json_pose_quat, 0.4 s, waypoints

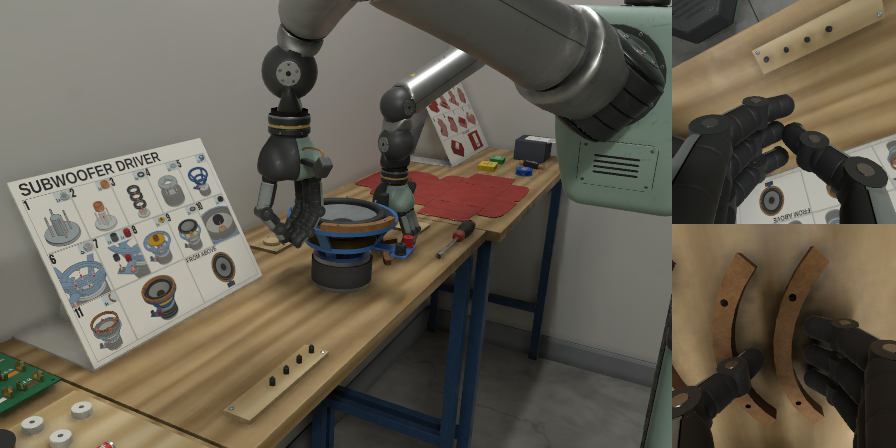R 504 -199 868, -1 -1 -100, -100 2 1, 29, tips 0 -24 145, 23 23 147, 0 23 147, -23 22 147. L 465 299 1054, -1 1 -100, 50 86 0, 0, tips 0 7 144, 23 -2 145, 0 -7 148, -23 -2 145. Base. Camera -15 1076 1380, 43 -84 -32, -88 -47 3
{"right": {"position": [0.504, -0.199, 0.868], "rotation": [0.007, 0.700, -0.714, 0.002], "gripper": 0.029, "thumb": [0.000, -0.024, 0.145], "index": [0.023, 0.023, 0.147], "middle": [0.000, 0.023, 0.147], "ring": [-0.023, 0.022, 0.147]}, "left": {"position": [0.465, 0.299, 1.054], "rotation": [0.007, -0.261, -0.965, -0.004], "gripper": 0.000, "thumb": [0.000, 0.007, 0.144], "index": [0.023, -0.002, 0.145], "middle": [0.000, -0.007, 0.148], "ring": [-0.023, -0.002, 0.145]}, "base": [0.000, 0.000, 0.000]}

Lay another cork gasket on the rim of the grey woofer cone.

{"right": {"position": [0.504, -0.199, 0.867], "rotation": [0.007, 0.700, -0.714, 0.003], "gripper": 0.014, "thumb": [0.000, -0.016, 0.145], "index": [0.023, 0.014, 0.147], "middle": [0.000, 0.013, 0.147], "ring": [-0.023, 0.014, 0.147]}, "left": {"position": [0.465, 0.298, 1.054], "thumb": [0.000, 0.007, 0.143], "index": [0.023, -0.003, 0.146], "middle": [0.000, -0.003, 0.146], "ring": [-0.023, -0.002, 0.146]}}
